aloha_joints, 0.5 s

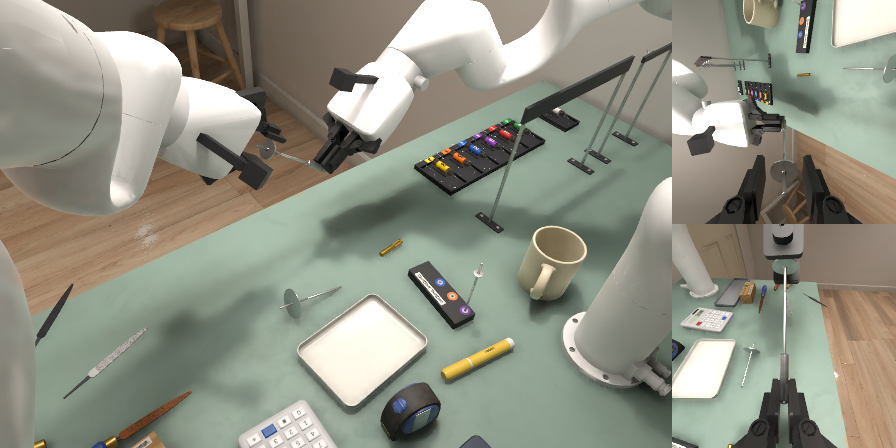R joints 105 -44 -96 133 18 41 -102, 488 -139 176, -7 82 -57, 100 9 0, 8. L joints 102 -6 -73 128 61 41 164, 477 -8 254, 6 -76 -64, 2 64 -76, 38. Camera -14 264 668, 54 -45 -71, -61 -79 4
[1.777, -0.100, -1.272, 2.227, 1.064, 0.714, 2.870, 0.42, 1.838, -0.765, -1.667, 2.315, 0.308, 0.721, -1.774, 0.09]

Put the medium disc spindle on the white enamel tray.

[1.775, -0.100, -1.271, 2.225, 1.060, 0.718, 2.876, 0.00, 1.838, -0.766, -1.667, 2.315, 0.308, 0.721, -1.774, 0.01]
